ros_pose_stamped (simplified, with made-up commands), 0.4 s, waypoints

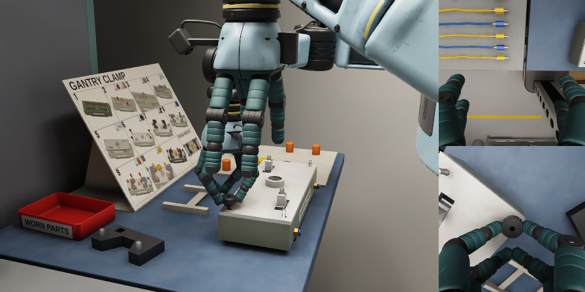R 436 132 83, 3 0 -100, 77 64 2, 21, tips 18 -18 130, 19 19 130, -19 6 126, -19 -6 126. L 330 366 238, 0 0 -100, 0 -100 0, 112, tips 19 66 131, 19 -66 131, -19 -66 131, -19 66 131. Base. Camera 200 834 370, 32 -91 -26, -94 -33 0
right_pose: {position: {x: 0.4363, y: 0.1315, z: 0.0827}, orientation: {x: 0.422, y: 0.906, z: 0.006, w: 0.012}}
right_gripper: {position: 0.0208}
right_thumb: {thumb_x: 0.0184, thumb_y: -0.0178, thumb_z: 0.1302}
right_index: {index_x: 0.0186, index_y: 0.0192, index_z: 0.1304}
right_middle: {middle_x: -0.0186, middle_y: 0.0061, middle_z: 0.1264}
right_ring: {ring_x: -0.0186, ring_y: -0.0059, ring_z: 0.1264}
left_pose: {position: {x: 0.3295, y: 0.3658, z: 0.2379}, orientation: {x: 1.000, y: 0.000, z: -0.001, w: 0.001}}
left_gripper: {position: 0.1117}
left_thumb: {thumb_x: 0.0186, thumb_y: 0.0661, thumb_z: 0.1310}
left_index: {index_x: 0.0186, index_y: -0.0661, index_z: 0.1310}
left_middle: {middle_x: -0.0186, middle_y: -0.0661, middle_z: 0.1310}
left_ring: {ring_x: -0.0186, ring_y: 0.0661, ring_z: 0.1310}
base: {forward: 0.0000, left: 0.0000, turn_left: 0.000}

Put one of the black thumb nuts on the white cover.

right_pose: {position: {x: 0.4367, y: 0.1313, z: 0.0760}, orientation: {x: 0.422, y: 0.906, z: 0.006, w: 0.011}}
right_gripper: {position: 0.0061}
right_thumb: {thumb_x: 0.0184, thumb_y: -0.0055, thumb_z: 0.1257}
right_index: {index_x: 0.0186, index_y: -0.0018, index_z: 0.1222}
right_middle: {middle_x: -0.0186, middle_y: -0.0003, middle_z: 0.1225}
right_ring: {ring_x: -0.0186, ring_y: 0.0004, ring_z: 0.1225}
left_pose: {position: {x: 0.3296, y: 0.3657, z: 0.2379}, orientation: {x: 1.000, y: 0.000, z: 0.000, w: 0.000}}
